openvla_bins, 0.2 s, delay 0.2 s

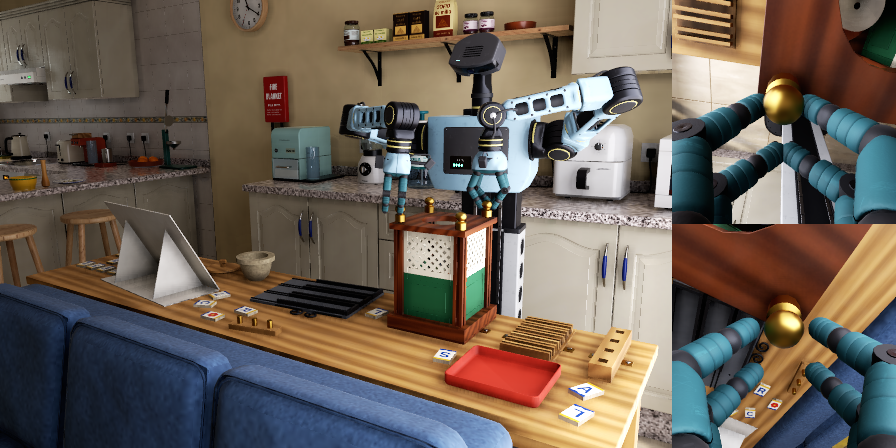R 140 -43 1431, -7 97 21, -10 20 -97, 32, tips 19 -24 131, 19 24 131, -19 24 131, -19 -24 131. L 391 -54 1482, 3 98 20, -89 -7 45, 18, tips 19 17 130, 19 -17 131, -19 -5 126, -19 5 126. Base. Camera 556, -2 -98 -20

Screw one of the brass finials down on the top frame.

128 128 128 128 128 127 20 128 132 127 128 126 127 128 123 127 128 133 127 128 128 128 128 128 128 7 128 128 128 128 128 128 128 128 128 128 128 128 128 128 128
